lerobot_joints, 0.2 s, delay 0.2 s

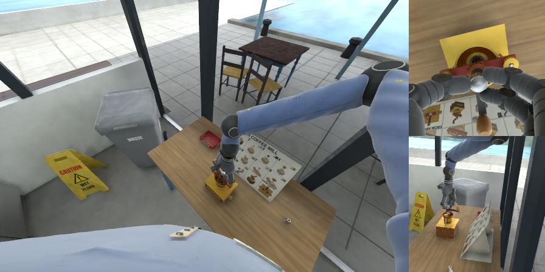R joints 90 15 -117 124 -67 -15 151, 492 22 207, 0 1 -100, 71 70 0, 11, tips 0 -19 158, 15 16 160, -15 14 160. Torso joints 904. Camera 131 18 954, 61 19 -77, 29 -96 0
{"j1.pos": 89.9, "j2.pos": 15.1, "j3.pos": -116.6, "j4.pos": 123.8, "j5.pos": -67.1, "j6.pos": -14.6, "j7.pos": 151.3, "grip.pos": 8, "thumb_x.pos": 0.0, "thumb_y.pos": -18.5, "thumb_z.pos": 157.9, "index_x.pos": 15.2, "index_y.pos": 16.4, "index_z.pos": 160.5, "middle_x.pos": -15.2, "middle_y.pos": 14.5, "middle_z.pos": 159.9, "t1.pos": 903.7}

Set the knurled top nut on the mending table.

{"j1.pos": 92.2, "j2.pos": 14.0, "j3.pos": -119.4, "j4.pos": 123.9, "j5.pos": -63.9, "j6.pos": -14.0, "j7.pos": 107.3, "grip.pos": 0, "thumb_x.pos": 0.0, "thumb_y.pos": -12.0, "thumb_z.pos": 154.8, "index_x.pos": 15.2, "index_y.pos": 8.5, "index_z.pos": 156.5, "middle_x.pos": -15.2, "middle_y.pos": 8.6, "middle_z.pos": 156.9, "t1.pos": 904.1}
